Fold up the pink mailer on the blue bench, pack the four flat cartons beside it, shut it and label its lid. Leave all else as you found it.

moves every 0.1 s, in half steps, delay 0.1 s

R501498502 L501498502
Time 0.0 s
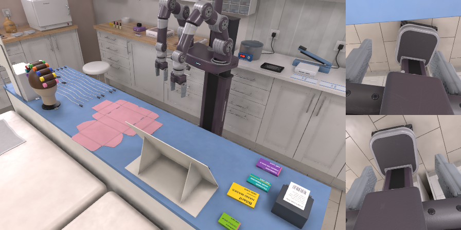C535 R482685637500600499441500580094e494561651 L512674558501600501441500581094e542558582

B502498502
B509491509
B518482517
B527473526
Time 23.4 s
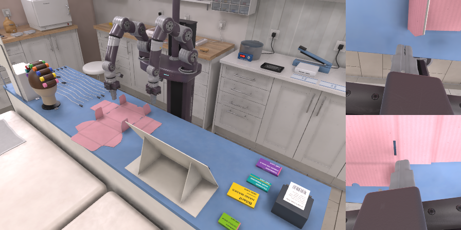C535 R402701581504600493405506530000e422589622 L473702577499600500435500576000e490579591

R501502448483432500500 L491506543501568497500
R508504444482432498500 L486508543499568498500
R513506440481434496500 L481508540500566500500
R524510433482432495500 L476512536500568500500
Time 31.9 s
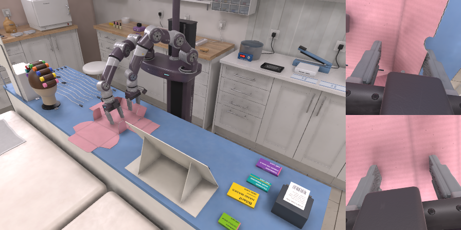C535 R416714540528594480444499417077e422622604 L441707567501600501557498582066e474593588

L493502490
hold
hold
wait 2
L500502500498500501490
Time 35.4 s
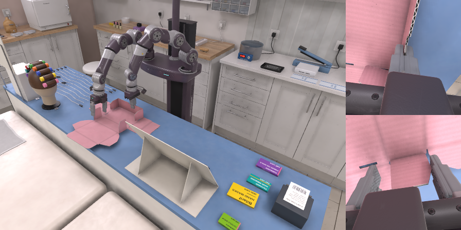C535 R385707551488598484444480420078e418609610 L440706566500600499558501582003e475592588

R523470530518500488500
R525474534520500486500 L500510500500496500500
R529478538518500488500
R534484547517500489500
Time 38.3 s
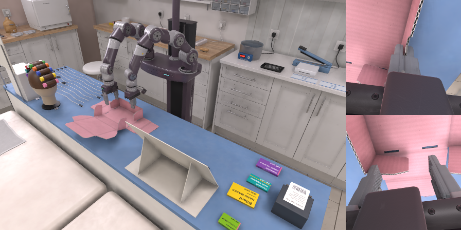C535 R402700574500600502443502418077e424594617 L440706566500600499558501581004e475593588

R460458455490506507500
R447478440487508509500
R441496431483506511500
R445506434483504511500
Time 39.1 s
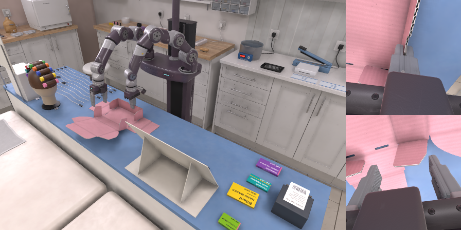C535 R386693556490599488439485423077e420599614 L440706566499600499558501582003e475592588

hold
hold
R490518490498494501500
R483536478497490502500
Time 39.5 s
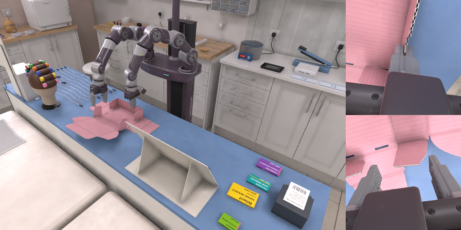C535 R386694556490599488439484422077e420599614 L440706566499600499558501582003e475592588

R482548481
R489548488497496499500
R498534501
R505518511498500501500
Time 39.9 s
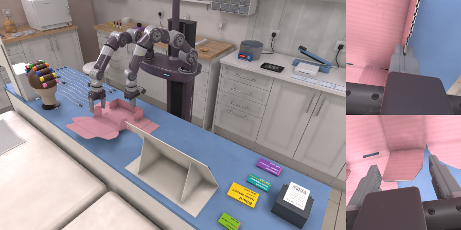C535 R383704553490599486443483420077e417608611 L439706566499600499558501582003e475592588

R510500518500502500500
R512492521503500498500
R514486524508500494500
R516484528512500492500
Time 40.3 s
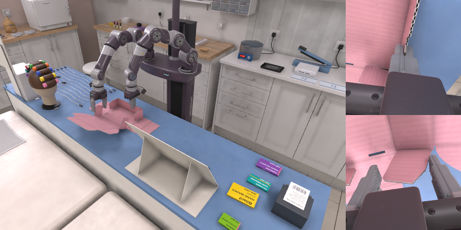C535 R385703556491599487443484420077e418606612 L440706566499600499558501582003e475592588

R520482530513500491500
R521484531513500491500
R524488532513500491500
R524490532513500491500
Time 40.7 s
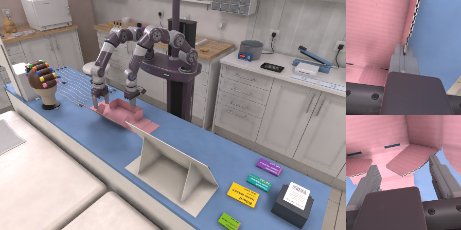C535 R389699561496600494442493419077e418602613 L439706566499600499558501582003e475592588

R517494522
R507498510505500497500
hold
hold
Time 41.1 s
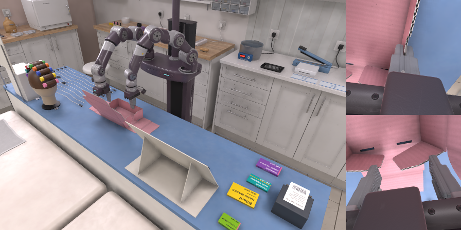C535 R391698564500600499442499419077e419601614 L439706566499600499558501582003e475592588

hold
R512500511503500498500
R522500521505500497500
R525502526
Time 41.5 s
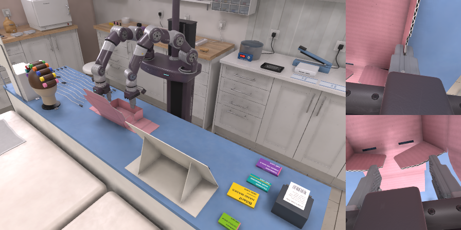C535 R393698566501600500442501419077e419599615 L439706566499600499558501582003e475592588

R523506523
R520510515
R518510509
R517510503
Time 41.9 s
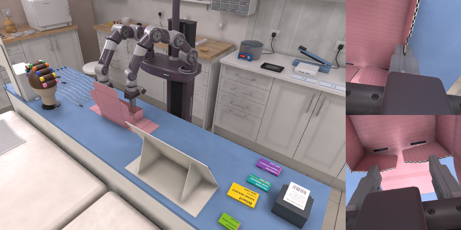C535 R396699569501600500442501419077e421597616 L440706566499600499558501582003e475592588

R515510497
R509512496
R506514498
R506518501
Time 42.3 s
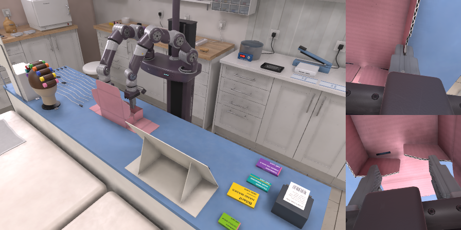C535 R398700569500600500441500419076e422597615 L440706566499600499558502582003e474593588

R504520502
R504520502505498497500
hold
hold
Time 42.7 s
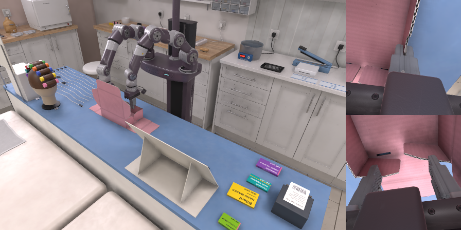C535 R398700569500600500442500419075e422598615 L440706566499600498558502582003e474593588

hold
L499500498500500500500
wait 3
L500500500500498500535
hold
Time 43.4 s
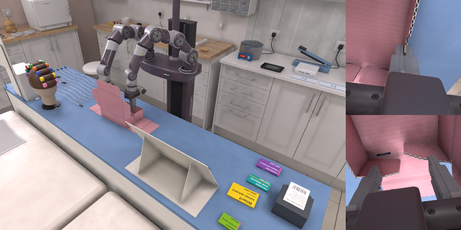C535 R398700568500600500442500419075e422598615 L439706566499600498558502581003e474593588

hold
hold
L501498497502500499500
L505464494503492498500
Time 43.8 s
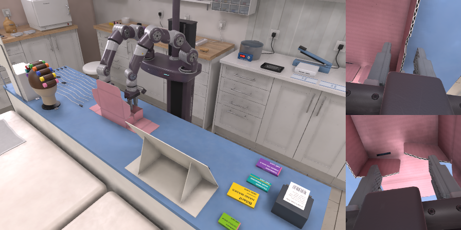C535 R398700568500600500442500419075e422598615 L440706566499600498557502582038e475593588

L515424487503484498500
L533426463502464499500
L551460436500444500500
L562484417500430500500
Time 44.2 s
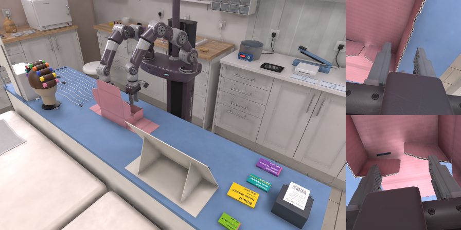C535 R399700568501600500442501419075e422598615 L446694559499600499536501593038e482585586

L564492413502426499500
L564496410502426499500
L567504410500426500500
L570514411500426500500
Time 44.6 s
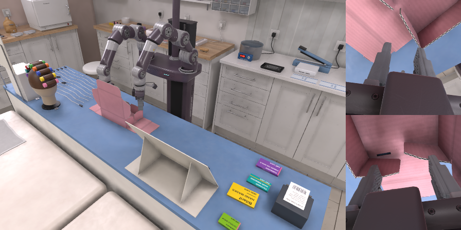C535 R399700568501600500442501419075e422598615 L457693543500600501491499600038e488585579

L573524409499426498500
L577534406499426498500
L579538407499426498500
L572554417499434498500
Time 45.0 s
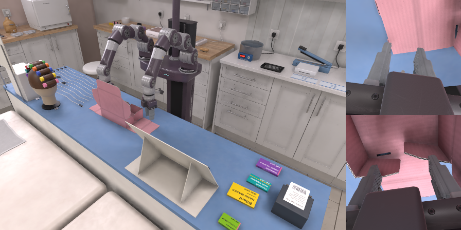C535 R399700568500600500442500419075e422598615 L472699524499600501441499581038e496591567

L562572431497448499500
L540558456497468499500
L516526481497486499500
hold
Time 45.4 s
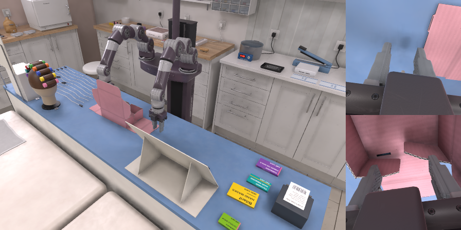C535 R399700568500600500442500419076e422598615 L483710512500600501419499559038e502602556

L498498501
hold
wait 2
L497500499
hold
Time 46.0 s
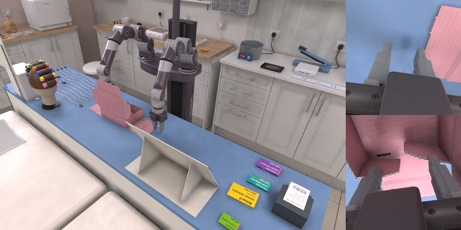C535 R399700568501600500442500419075e422598615 L483710512500600500419500558038e502603556

hold
L495510503
L493524505
L493528505
L495524503
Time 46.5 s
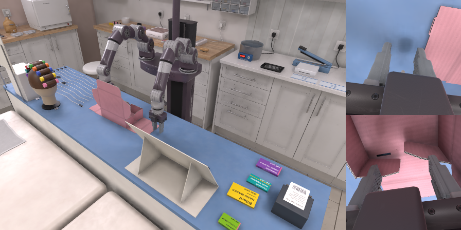C535 R399700568501600500442501419075e422598615 L483713513500600500419500558038e501605556

L496520505
L495516503
L493510505
L492502506
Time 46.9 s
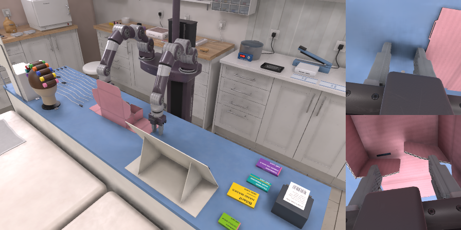C535 R399700568501600500442501419075e422598615 L482717513500600500419500558038e500607555

L488500508
L488500508
L492492506
L492484506
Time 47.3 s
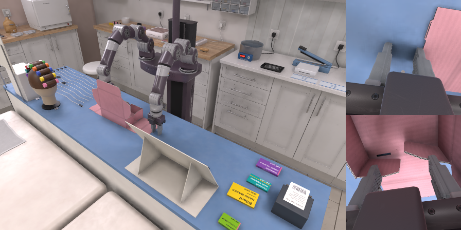C535 R399700568500600500442501419075e422598615 L481717514500600500419500558035e499607556

R501520504503500498500 L490474507
L488468508
L485466510
L480466514
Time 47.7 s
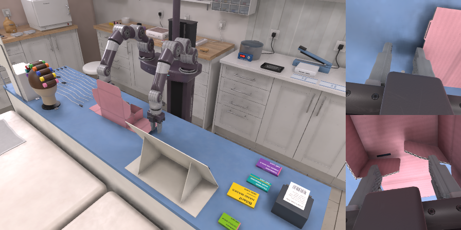C535 R399700568500600500442500419075e422598615 L480713515500600499419501558035e499604557

L475466517
L470468520
L466474525503500508500
L464484529504500517500
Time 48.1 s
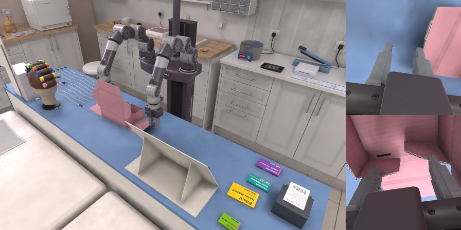C535 R399700568500600500442500419075e422598615 L477705517501600499419501558035e498598560

L466512528506500527500
L470534523508502533500
L475542517509504538500
L477538513510504539500
